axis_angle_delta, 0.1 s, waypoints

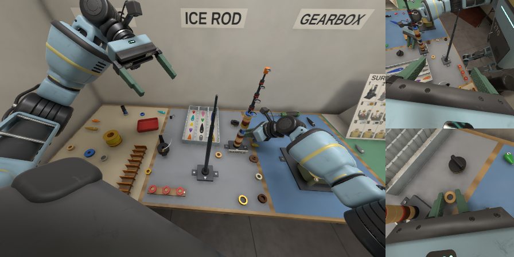R 711 -10 19, 27 62 -74, 92 -40 0, 27. L 468 274 338, -14 -76 -63, -98 18 -1, 110. Base. Head 26 46. Camera 202 35 505, 63 30 -72, 44 -90 0

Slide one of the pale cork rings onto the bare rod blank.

right position: 0.0 -0.1 1.7; rotation: -0.96 0.16 -0.23 0.1; gripper: 2.3
left position: 0.0 0.0 0.0
base: 0.0 0.0 0.0
head: 0.2 -0.4
